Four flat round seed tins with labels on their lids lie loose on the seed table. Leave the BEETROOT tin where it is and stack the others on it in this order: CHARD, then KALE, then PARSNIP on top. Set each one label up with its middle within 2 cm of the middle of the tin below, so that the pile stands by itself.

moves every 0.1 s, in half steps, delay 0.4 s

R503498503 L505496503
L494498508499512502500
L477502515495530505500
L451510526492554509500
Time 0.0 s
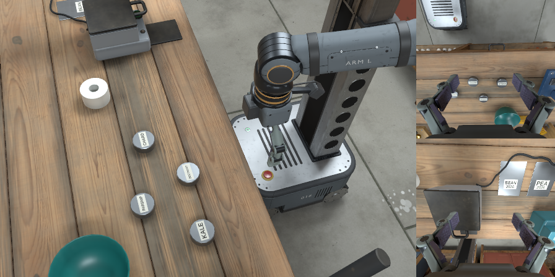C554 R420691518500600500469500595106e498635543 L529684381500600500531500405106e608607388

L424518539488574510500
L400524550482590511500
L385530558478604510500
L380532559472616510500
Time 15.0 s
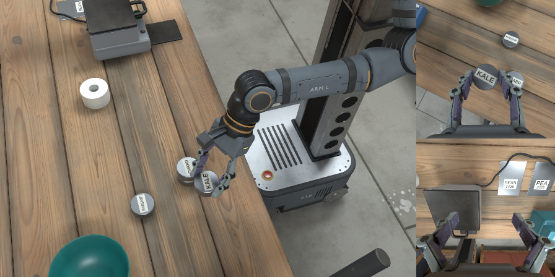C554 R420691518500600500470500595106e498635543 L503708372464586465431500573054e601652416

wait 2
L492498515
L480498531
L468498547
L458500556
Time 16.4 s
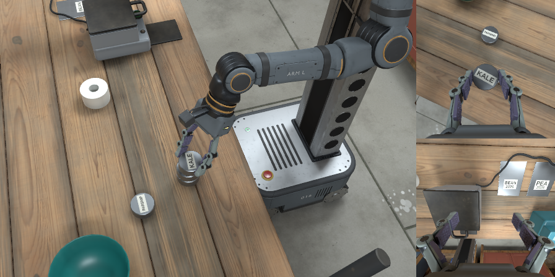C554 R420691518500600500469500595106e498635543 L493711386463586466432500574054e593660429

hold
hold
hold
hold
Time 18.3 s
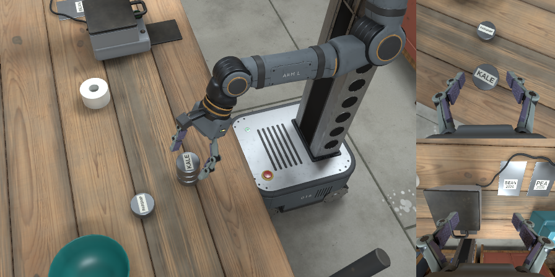C554 R420691518500600500469500595106e498635543 L492715388463586466432500574086e591662433

L466448470
L440454449
L416478426
L406502419
L407522421500498500500
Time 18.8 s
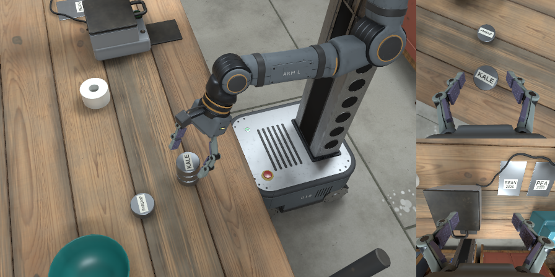C554 R420691518500600500469500595106e498635543 L491712387463586466432500574086e591661432

L417532428500498500500
L435532446
L456526463
L476516480
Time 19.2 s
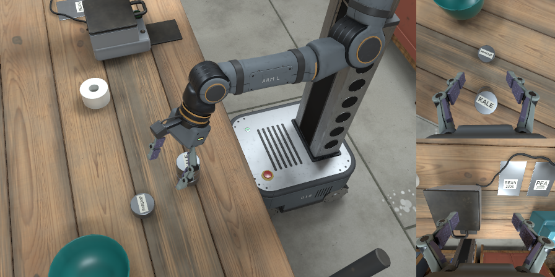C554 R420691518500600500469500595106e498635543 L479709376463587466432500574086e577659427

L490508493
hold
hold
hold
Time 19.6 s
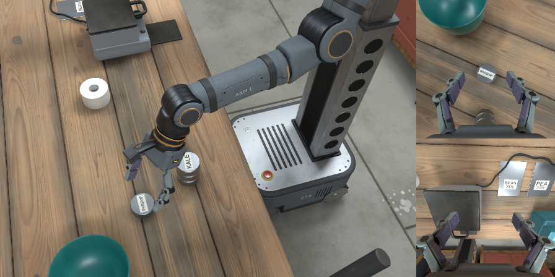C554 R420691518500600500469500595106e498635543 L468715367464587466432500573086e561652425

hold
L503512503
L501528504
L501542504
L501548504
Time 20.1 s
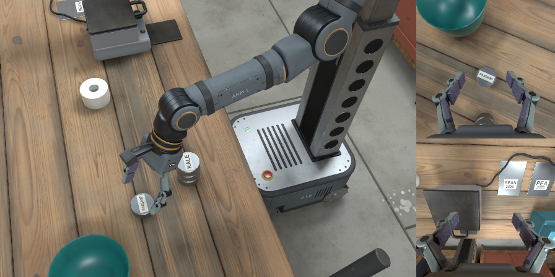C554 R420691518500600500469500595106e498635543 L467716366463587466432500573086e558651425

L503542503
L505534503499500498500
L503520503
hold
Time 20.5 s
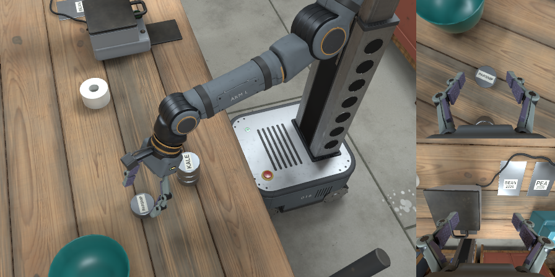C554 R420691518500600500470500595106e498635543 L467720366463587466432500573086e557650425

hold
hold
hold
hold
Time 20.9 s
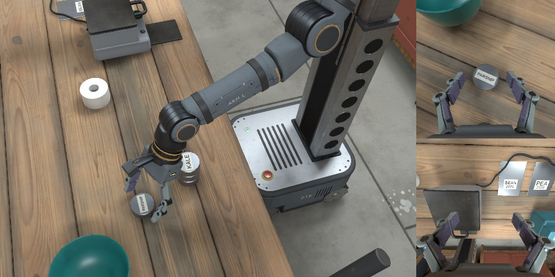C554 R420691518500600500469500595106e498635543 L467726366464587466432500573086e554649426

hold
hold
L502494501
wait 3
L505496503500500500460
L503496503500500500460
L503496503500500500460
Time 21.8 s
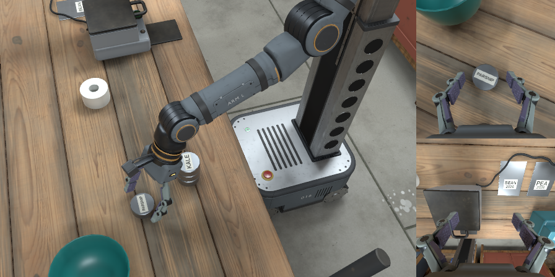C554 R420691518500600500469500595106e498635543 L467726366464587466432501573086e553649426

L502498501501500502461
hold
hold
hold
L503498503
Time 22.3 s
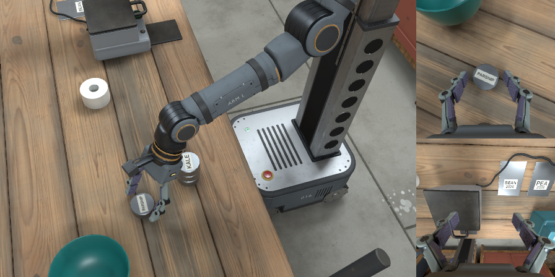C554 R420691518500600500469500595106e498635543 L467726366464587466432501573069e554649426

hold
hold
L503480503
L505460505500500500500
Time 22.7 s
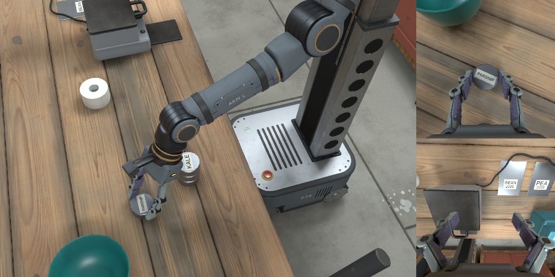C554 R420691518500600500469500595106e498635543 L467726366463587466432500573054e554649425

L508426506
L516402514
L533390528
L549392542
L564416557
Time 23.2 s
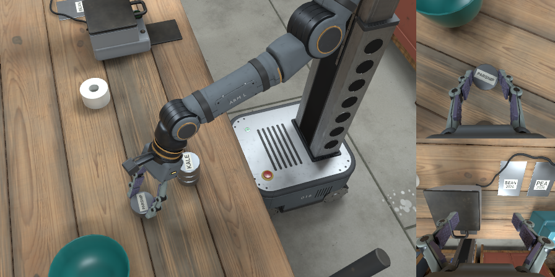C554 R420691518500600500469500595106e498635543 L467723366464587466432500573054e555650426

L571444561
L564474557
L550490544
L531498529
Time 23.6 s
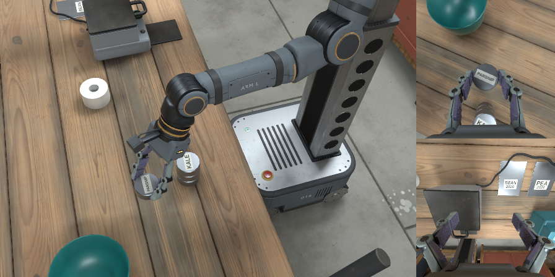C554 R420691518500600500469500595106e498635543 L472707370463587466432500573054e565654425

hold
hold
hold
hold
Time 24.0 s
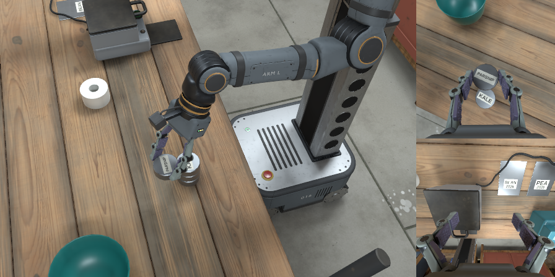C554 R420691518500600500470500595106e498635543 L481703379463587466432500573054e578658426

hold
L516498514
L531500527
L546504537
L551508541
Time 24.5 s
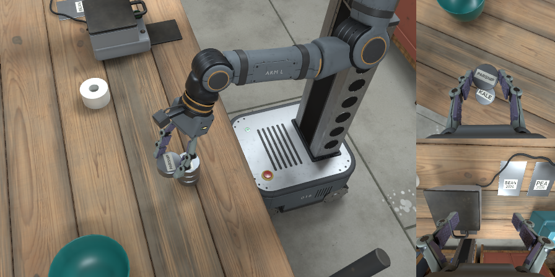C554 R420691518500600500469500595106e498635543 L482703380464587466432500573054e580659427

L546518537
L533528528
L520530517
L509528510
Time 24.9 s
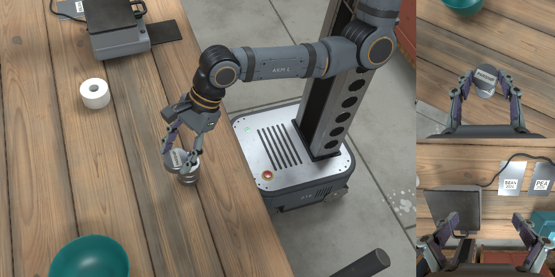C554 R420691518500600500469500595106e498635543 L487703383463587466432500573054e584660428

L505518505
hold
hold
hold
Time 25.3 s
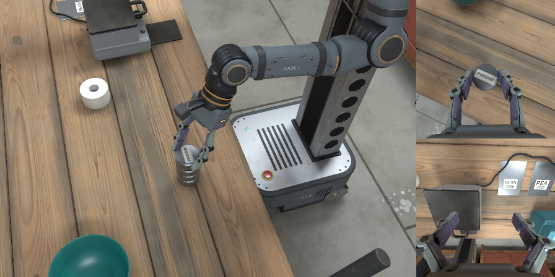C554 R420691518500600500469500595106e498635543 L492707387464587466432500573054e590661430

L502498501498500501531
hold
hold
hold
